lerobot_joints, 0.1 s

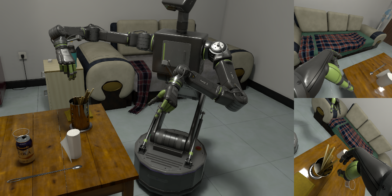R joints 106 72 -97 76 122 -77 -56, 488 -427 870, 2 -1 -100, 53 85 0, 22, tips 15 28 124, 24 65 125, 6 65 126, -10 40 66, -22 39 60. L joints 54 29 -56 118 18 -86 116, 540 43 822, 42 -59 -70, -82 -57 0, 72, tips 15 12 123, 15 -106 124, 6 -44 75, -10 -40 66, -21 -39 60. Torso joints 228. Camera 1427 360 1323, -84 -33 -43, -39 92 5
{"right_j1.pos": 106.4, "right_j2.pos": 72.4, "right_j3.pos": -97.1, "right_j4.pos": 75.6, "right_j5.pos": 122.2, "right_j6.pos": -76.9, "right_j7.pos": -56.1, "right_grip.pos": 23, "right_thumb_x.pos": 15.1, "right_thumb_y.pos": 27.9, "right_thumb_z.pos": 124.2, "right_index_x.pos": 23.8, "right_index_y.pos": 65.3, "right_index_z.pos": 125.0, "right_middle_x.pos": 6.1, "right_middle_y.pos": 65.4, "right_middle_z.pos": 125.5, "right_ring_x.pos": -10.1, "right_ring_y.pos": 39.8, "right_ring_z.pos": 66.0, "right_little_x.pos": -21.6, "right_little_y.pos": 39.1, "right_little_z.pos": 60.0, "left_j1.pos": 54.3, "left_j2.pos": 29.5, "left_j3.pos": -56.4, "left_j4.pos": 118.4, "left_j5.pos": 17.6, "left_j6.pos": -85.9, "left_j7.pos": 115.6, "left_grip.pos": 75, "left_thumb_x.pos": 15.1, "left_thumb_y.pos": 12.3, "left_thumb_z.pos": 123.0, "left_index_x.pos": 15.4, "left_index_y.pos": -105.6, "left_index_z.pos": 123.8, "left_middle_x.pos": 6.0, "left_middle_y.pos": -43.8, "left_middle_z.pos": 74.6, "left_ring_x.pos": -9.8, "left_ring_y.pos": -39.9, "left_ring_z.pos": 66.1, "left_little_x.pos": -21.5, "left_little_y.pos": -39.0, "left_little_z.pos": 59.9, "t1.pos": 228.2}

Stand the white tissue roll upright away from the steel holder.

{"right_j1.pos": 103.8, "right_j2.pos": 76.7, "right_j3.pos": -97.0, "right_j4.pos": 77.3, "right_j5.pos": 122.9, "right_j6.pos": -77.1, "right_j7.pos": -59.8, "right_grip.pos": 23, "right_thumb_x.pos": 15.3, "right_thumb_y.pos": 27.9, "right_thumb_z.pos": 124.2, "right_index_x.pos": 23.7, "right_index_y.pos": 64.8, "right_index_z.pos": 125.5, "right_middle_x.pos": 6.0, "right_middle_y.pos": 65.4, "right_middle_z.pos": 125.6, "right_ring_x.pos": -10.2, "right_ring_y.pos": 39.9, "right_ring_z.pos": 65.9, "right_little_x.pos": -21.4, "right_little_y.pos": 39.1, "right_little_z.pos": 60.1, "left_j1.pos": 54.3, "left_j2.pos": 29.5, "left_j3.pos": -56.4, "left_j4.pos": 118.3, "left_j5.pos": 17.6, "left_j6.pos": -85.9, "left_j7.pos": 115.6, "left_grip.pos": 75, "left_thumb_x.pos": 15.0, "left_thumb_y.pos": 12.0, "left_thumb_z.pos": 123.1, "left_index_x.pos": 15.6, "left_index_y.pos": -105.7, "left_index_z.pos": 124.2, "left_middle_x.pos": 5.9, "left_middle_y.pos": -43.1, "left_middle_z.pos": 75.4, "left_ring_x.pos": -9.8, "left_ring_y.pos": -39.9, "left_ring_z.pos": 65.9, "left_little_x.pos": -21.3, "left_little_y.pos": -39.0, "left_little_z.pos": 59.9, "t1.pos": 228.2}
